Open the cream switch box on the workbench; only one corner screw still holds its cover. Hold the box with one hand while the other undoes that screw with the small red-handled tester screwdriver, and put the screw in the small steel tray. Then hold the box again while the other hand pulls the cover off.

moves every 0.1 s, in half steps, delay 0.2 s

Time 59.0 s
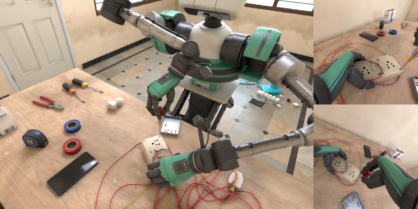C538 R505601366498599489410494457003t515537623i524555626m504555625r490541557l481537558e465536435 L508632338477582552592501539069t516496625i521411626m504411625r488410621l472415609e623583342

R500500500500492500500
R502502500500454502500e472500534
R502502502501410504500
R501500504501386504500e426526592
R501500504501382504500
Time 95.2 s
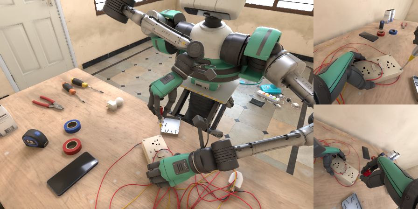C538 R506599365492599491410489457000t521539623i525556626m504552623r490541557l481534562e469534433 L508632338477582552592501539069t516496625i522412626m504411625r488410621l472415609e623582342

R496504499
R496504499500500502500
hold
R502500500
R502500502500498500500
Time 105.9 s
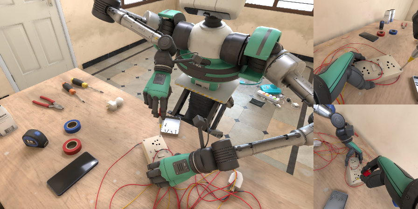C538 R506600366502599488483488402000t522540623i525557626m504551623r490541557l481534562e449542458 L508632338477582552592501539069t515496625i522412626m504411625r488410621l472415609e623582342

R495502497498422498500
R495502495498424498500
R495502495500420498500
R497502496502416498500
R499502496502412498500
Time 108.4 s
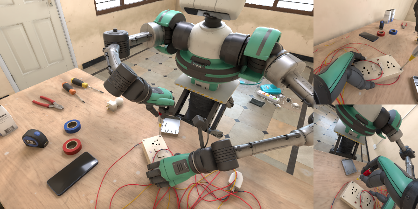C538 R505599365509599509590488541000t522540623i525557626m504550623r490541557l481534562e460565428 L508632338477582552592501539069t516496625i522412626m504411625r488410621l472415609e623582342

R500494508498614498500e431484614
R501498506498614498500e447474612
R503498504498610498500
R505498503500598498500e486440572
R505498503500586498500e501424555
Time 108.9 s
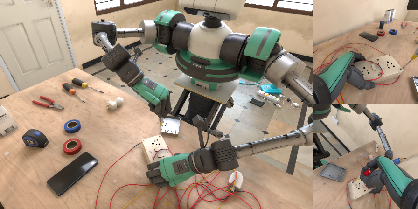C538 R504599366512599499589489457000t522540623i525557626m504550623r490541557l481534562e446562451 L508632338477582552592501539069t516496625i522412626m504411625r488410621l472415609e623582342

R505498503500578500500
R503498504500576500500
R505502503500576500500e522450496
R504500499500578500500e511488475
R502500498500592500500e516502446
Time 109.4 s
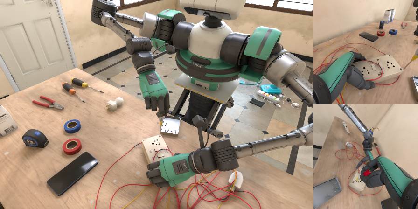C538 R505599366508599491533489406000t522540623i525557626m504550623r490541557l481534562e446544463 L508632338477582552592501539069t516496625i522412626m504411625r488410621l472415609e623582342

R501498496500606500500
R503498495500614502500
R503498493500616502500e585456392
R503498493500616502500e598456397
R501498496501604504500
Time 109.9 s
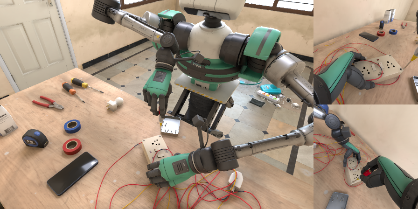C538 R505599366499599488451489413000t522540623i525557626m504550623r490541557l481534562e454539449 L508632338477582552592501539069t516496625i522412626m504411625r488410621l472415609e623582342

R502500500503560504500
R500506502502516500500
R498504502502492500500
R498502502502488500500
hold
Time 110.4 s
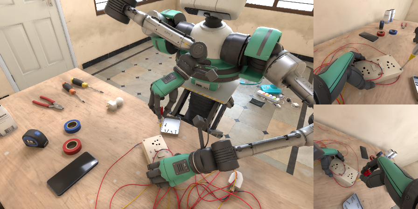C538 R506599365491599491408488462000t522540623i525557626m504550623r490541557l481534562e470534432 L508632338477582552592501539069t516496625i522412626m504411625r488410621l472415609e623582342

R500500500500498500500
R500500500
hold
R500500500
R500502498500500502500
R498504498
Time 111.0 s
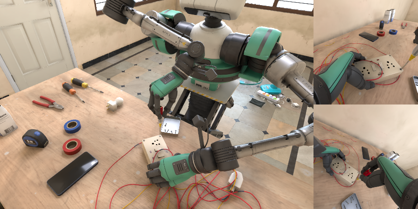C538 R506599365491599491410488457000t522540623i525557626m504550623r490541557l481534562e469534433 L508632338477582552592501539069t516496625i522412626m504411625r488410621l472415609e623582342

R498504498
hold
R500500500500498500500
R502502502
R502502502500498500500
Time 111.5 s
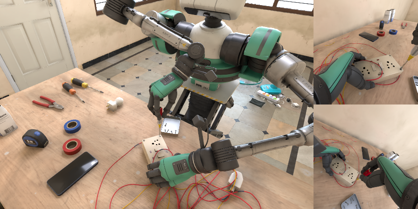C538 R505600365490599491411487457000t522540623i525557626m504550623r490541557l481534562e469534432 L508632338477582552592501539069t516496625i522412626m504411625r488410621l472415609e623582342

R504502501
hold
hold
hold
R500500500500498500500e503494504
hold
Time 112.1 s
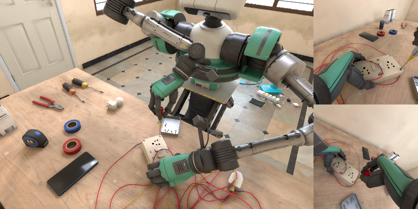C538 R506600365490599491411487456000t522540623i525557626m504550623r490541557l481534562e469534432 L508632338477582552592501539069t515496625i522412626m504411625r488410621l472415609e623582342

R502500500500498500500
R502500500500498500500
hold
hold
hold
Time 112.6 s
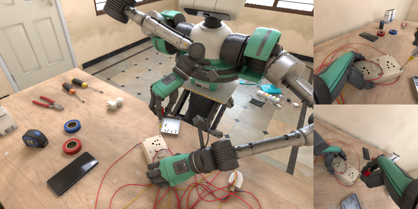C538 R506600365490599491412487454000t522540623i525557626m504550623r490541557l481534562e469534433 L508632338477582552592501539069t515496625i522412626m504411625r488410621l472415609e623582342

hold
hold
R500500500500498500500
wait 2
R500500498
R502500498500498500500
hold
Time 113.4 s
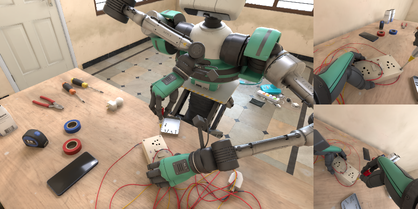C538 R506600365490599490412487454000t522540623i525557626m504550623r490541557l481534562e469534433 L508632338477582552592501539069t516496625i522412626m504411625r488410621l472415609e623582342

hold
hold
R500500500500496498500
R500502500500490498500
R498502500500488500500
R498502500500488500500
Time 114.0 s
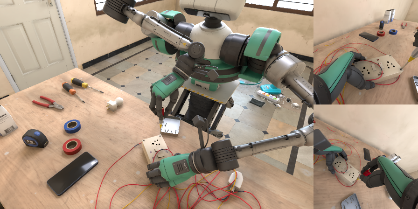C538 R507600365491599490414487451000t522540623i525557626m504550623r490541557l481534562e469534433 L508632338477582552592501539069t515496625i522412626m504411625r488410621l472415609e623582342

R498502500500492500500
hold
hold
R500502500500480500500
R498502502500458498500
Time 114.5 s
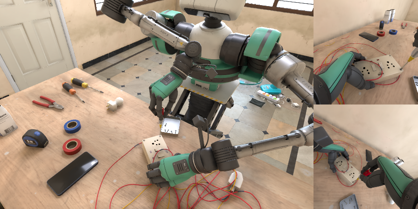C538 R506600365491599489417487445000t522540623i525557626m504550623r490541557l481534562e467534435 L508632338477582552592501539069t515496625i522412626m504411625r488410621l472415609e623582342

R497504505500436498500e445510562
R497504505500420498500
R497502505500410500500
R497504505500410500500e441540583
R496504503500410498500
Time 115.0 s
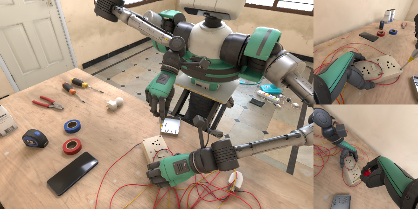C538 R506600366498599487461487409000t522540623i525557626m504550622r490541557l481534562e453539450 L508632338477582552592501539069t515496625i522412626m504411625r488410621l472415609e623582342

R496504503500410498500
R496504499500416498500
R495502497500422498500
R495502495500424498500e483562497
R493502495500420498500
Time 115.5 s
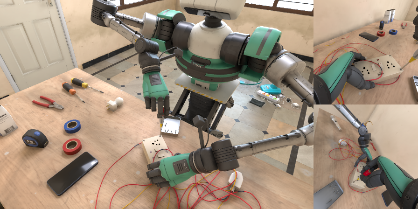C538 R506600366507599489528487405000t523540623i525557626m504550622r490541557l481534562e446546462 L508632338477582552592501539069t515496625i522412626m504411625r488410621l472415609e623582342

R493502497500416498500
R495502497500412498500
R497502496502410498500
R499502494502410498500
R499502494500410500500e543520408
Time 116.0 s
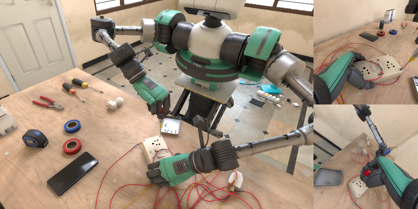C538 R505600366513599496585487448000t522540622i525557626m504550622r490541557l481534562e444562456 L508632338477582552592501539069t515496625i522412626m504411625r488410621l472415609e623582342

R499502494500408500500
R499502494502408500500
R501502496502408500500e574490410
R501502496502416502500
R501500496500430502500
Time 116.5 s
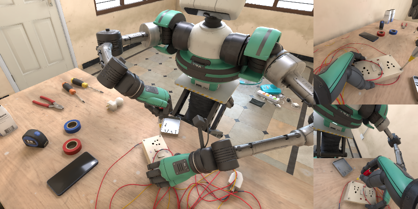C538 R504600365513599507596486525000t522540622i525557626m504550622r490541557l481534562e455568434 L508632338477582552592501539069t515496625i522412626m504411625r488410621l472415609e623582342

R502500498500450500500e550490455
R500500500500474500500
hold
hold
hold
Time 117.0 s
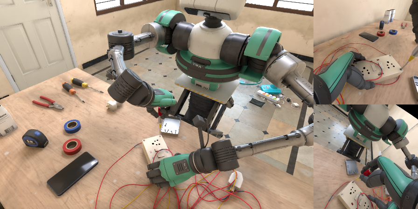C538 R504600365508599511575486564000t522540622i525557626m504550622r490541557l481534562e469565420 L508632338477582552592501539069t515496625i522412626m504411625r488410621l472415609e623582342

R500500500500514502500
R500498500500530502500
R498496502500534500500
R498492502500538498500
R499490504500564500500e442496558
R500492508500592500500e420490593
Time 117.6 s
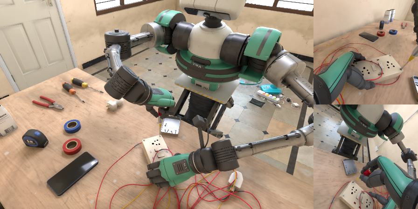C538 R504600365509599510585487551000t522540622i525557626m504550622r490541557l481534562e465565423 L508632338477582552592501539069t515496625i522412626m504411625r488410621l472415609e623582342

R500494510500608498500e418490612
R502496508500612498500e430488620
R503498506500612498500e449474612
R503498506498608500500
R505498503498596500500
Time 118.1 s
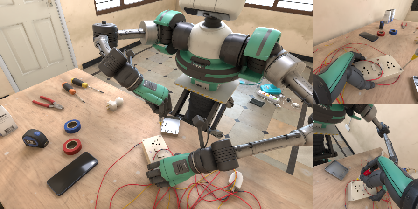C538 R505599366513599500593487467000t522540622i525557626m504550622r490541557l481534562e446561451 L508632338477582552592501539069t516496625i522412626m504411625r488410621l472415609e623582342

R505498503498584498500e501430555
R505500503500576498500
R505500503500574500500e524418518
R504500501502572500500e524438499
R504500499500574500500e517472480
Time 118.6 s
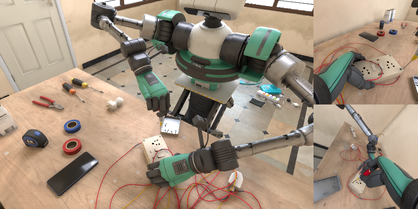C538 R505599366510599490547487413000t522540622i525557626m504550622r490541557l481534562e445548463 L508632338477582552592501539069t516496625i522412626m504411625r488410621l472415609e623582342

R504500497500586500500e513504451
R503498495500602500500
R503496493500612500500
R503496493500616502500e582456390
R503500495500616502500e599460391
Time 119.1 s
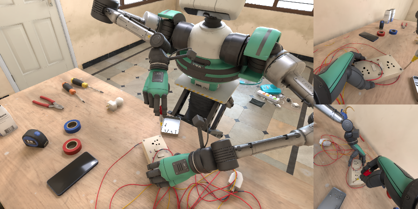C538 R506599366502599487475488404000t522540622i525557626m504550622r490541557l481534562e450540455 L508632338477582552592500539069t516496625i522412626m504411625r488410621l472415609e623582342

R503500495501612504500e603470402
R502502498503574504500
R502502500502526502500
R498504502502496500500
R498502502502488500500
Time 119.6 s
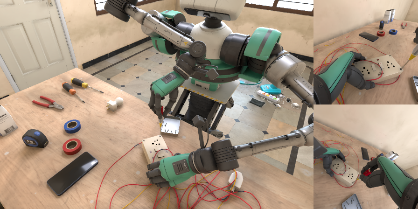C538 R506599365489599491408486462000t522540622i525557626m504550622r490541557l481534562e471532432 L508632338477582552592501539069t516496625i522412626m504411625r488410621l472415609e623582342

hold
R502500500500496500500
hold
hold
R498502500
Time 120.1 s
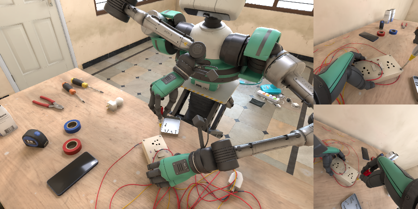C538 R506599365490599491411487457000t522540622i525557626m504550622r490541557l481534562e470533433 L508632338477582552592501539069t516496625i522412626m504411625r488410621l472415609e623582342

R498504498
R498504498498500500500
hold
R500500502500498500500
R502500502
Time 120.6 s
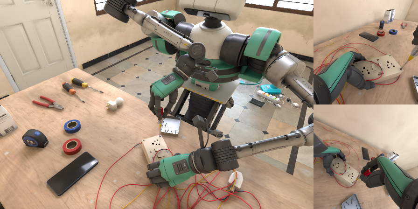C538 R506600365490599490411486457000t522540622i525557626m504550622r490541557l481534562e470533433 L508632338477582552592501539069t516496625i522412626m504411625r488410621l472415609e623582342

R504500501
R504500501500498500500
hold
R500500500
hold
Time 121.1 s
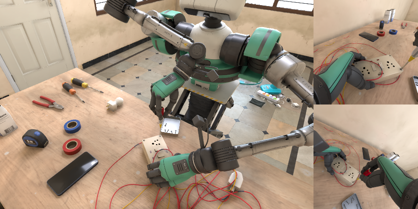C538 R507600365490599490412486455000t522540622i525557626m504550622r490541557l481534562e470533433 L508632338477582552592501539069t516496625i522412626m504411625r488410621l472415609e623582342

hold
R500502500500492498500
R498502500500482498500
R496502503500470498500e475498527
R496504503500456500500
R498504502500436500500
R498504502500418498500e433524576
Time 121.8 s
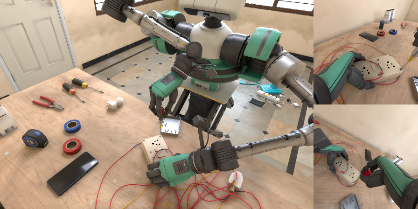C538 R506600365492599489417487445000t522540622i525557626m504550622r490541557l481534562e467533436 L508632338477582552592501539069t515496625i522412626m504411625r488410621l472415609e623582342

R497504505500410498500
R497504505500408498500
R496504503500408498500e452542575
R496504501500410498500
R496504499500416498500
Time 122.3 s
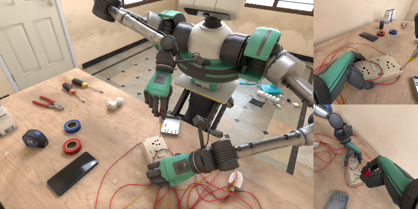C538 R506600366501599486472487405000t523540622i525557626m504549622r490541557l481534562e451539454 L508632338477582552592501539069t515496625i522412626m504411625r488410621l472415609e623582342

R496504499500424498500
R495502497500426498500e481564498
R495502495500424498500e483590477
R495502495500420498500
R495502497500414498500
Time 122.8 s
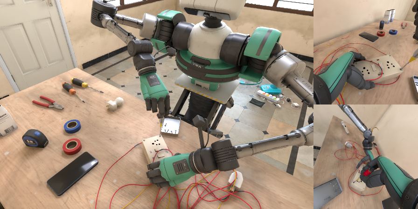C538 R506600366509599490543487411000t523540622i525557626m504549622r490541557l481534562e445550463 L508632338477582552592501539069t515496625i522412626m504411625r488410621l472415609e623582342

R497502496502410498500
R499502494502408500500
R499502494502406500500
R501502496502406500500e554512404
R501502496502408500500
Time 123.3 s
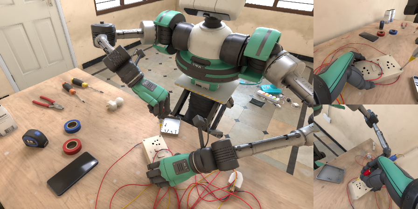C538 R505600365514599500595487473000t523540622i525557626m504549622r490541557l481534562e449568444 L508632338477582552592501539069t515496625i522412626m504411625r488410621l472415609e623582342

R501502496502408500500e574488410
R501502496502412500500
R501502496500424502500
R502502498500444502500
R502500500502470500500
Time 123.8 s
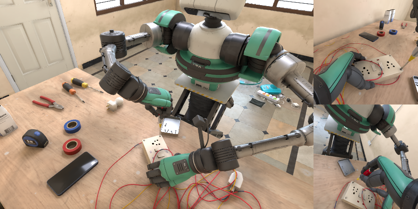C538 R504600365510599510586486549000t523540622i525557626m504549622r490541557l481534562e466567423 L508632338477582552592501539069t515496625i522412626m504411625r488410621l472415609e623582342

R500500500502488500500
Re504492499
hold
hold
hold
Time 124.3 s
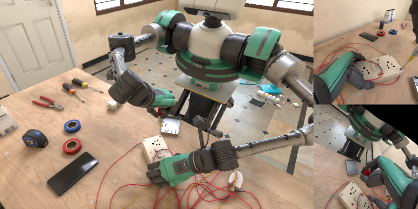C538 R505600365508599512575486565000t523540622i525557626m504549622r490541557l481534562e470566419 L508632338477582552592501539069t515496625i522412626m504411625r488410621l472415609e623582342

R500500500500516500500
R500498502500530500500
R498496502500534500500
R498492502500536500500
R499490504500564500500e440498559
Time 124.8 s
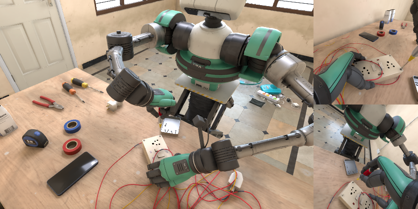C538 R505600365509599512581486556000t523540622i525557626m504549622r490541557l481534562e467566422 L508632338477582552592501539069t515496625i522412626m504411625r488410621l472415609e623582342

R499492506500594500500e418496592
R498494509500610500500e416494612
R500496508498612498500e429488618
R503498506498610498500e447474612
R505498505500608498500
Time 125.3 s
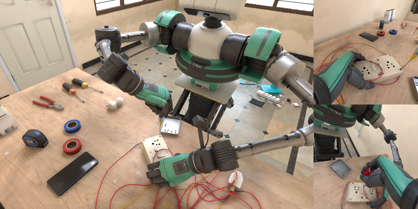C538 R504599366513599503598487486000t523540622i525557626m504549622r490541557l481534562e448565445 L508632338477582552592501539069t515496625i522412626m504411625r488410621l472415609e623582342

R505498505500598498500
R505498503498586500500e499428555 Le498502500
R505500503498578500500
R505498503500576500500
R504500501502574500500
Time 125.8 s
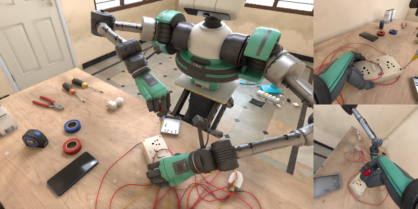C538 R505599366511599492557487419000t523540622i525557626m504549622r490541557l481534562e444554461 L508632338477582552592501539069t515496625i522412626m504411625r488410621l472415609e623582342

R502500500500576500500e518468478
R502500498500588500500
R503498495500598500500
R503498495500606502500e563450408
R503498493500612502500
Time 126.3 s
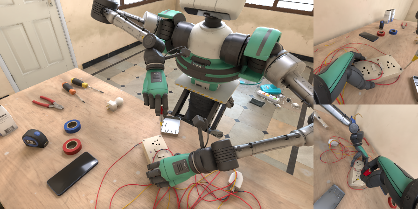C538 R506599366503599487483487402000t523540622i525557626m504549622r490541557l481534562e451539456 L508632338477582552592501539069t515496625i522412626m504411625r488410621l472415609e623582342

R503498493500614502500e595464392
R503500495500612502500
R502502498500574502500
R502504502502526502500
R498504502502498500500
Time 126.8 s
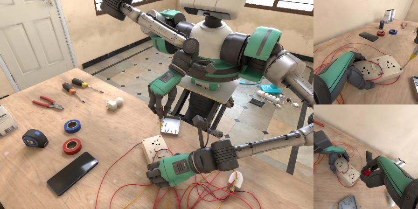C538 R506598365491599488414487451000t523540622i525557626m504549622r490541557l481534562e468532435 L508632338477582552592501539069t516496625i522412626m504411625r488410621l472415609e623582342

R498502502502490500500
R500502502502492500500
R502500500
R502500500500498500500
hold
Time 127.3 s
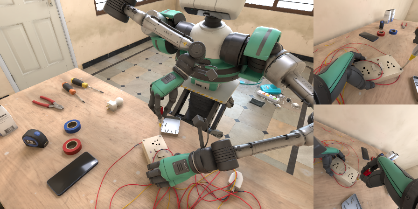C538 R506599365490599490410487458000t523540622i525557626m504549622r490541557l481534562e470533433 L508632338477582552592501539069t516496625i522412626m504411625r488410621l472415609e623582342

hold
R498500498498500500500
R495500497
R498502498498500500500
hold
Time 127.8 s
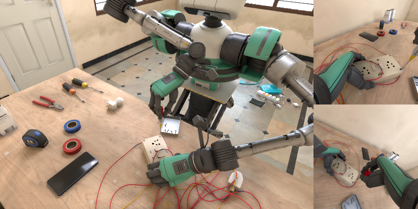C538 R506599365490599489411486457000t523540622i525557626m504549622r490541557l481534562e469533433 L508632338477582552592501539069t516496625i522412626m504411625r488410621l472415609e623582342

R500502500500498500500
R502500500
R502500502
R504500501500498500500
hold
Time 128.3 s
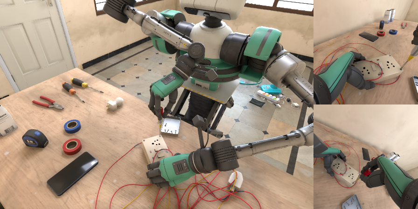C538 R506600365490599488411486456000t523540622i525557626m504549622r490541557l481534562e469533433 L508632338477582552592501539069t515496625i522412626m504411625r488410621l472415609e623582342

hold
hold
R500500500500496498500e499494506
R500500502500492498500
R500500502500490500500
R500500500500490500500
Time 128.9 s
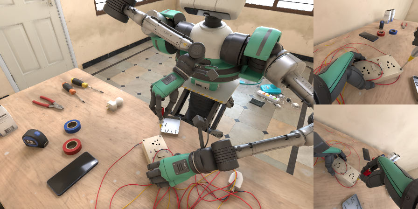C538 R507600365490599488412486455000t523540622i525557626m504549622r490541557l481534562e469533433 L508632338477582552592501539069t515496625i522412626m504411625r488410621l472415609e623582342

R498502500500490500500
R498502500500488500500
hold
R500500500500496498500
hold
